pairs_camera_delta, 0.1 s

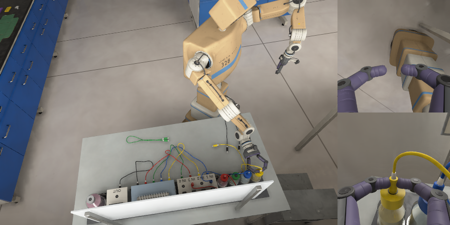R 507 331 1147, 28 84 -47, -96 27 -9, 6, tips 0 -12 129, 0 10 129. L 775 -301 1496, -3 51 86, -44 77 -47, 21, tips 0 19 130, 0 -19 131. Base. Camera 1312, -9 -55 -83

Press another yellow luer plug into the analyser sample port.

R: position x=+0 y=+0 z=-2 rotation rx=-0.2 ry=+0.2 rz=+0.0 grip=-6 thumb thumb_x=+0 thumb_y=+19 thumb_z=-13 index index_x=+0 index_y=-29 index_z=-22 | L: position x=+0 y=+0 z=+0 rotation rx=-0.1 ry=+0.0 rz=+0.0 grip=+1 thumb thumb_x=+0 thumb_y=+0 thumb_z=+0 index index_x=+0 index_y=+0 index_z=+0
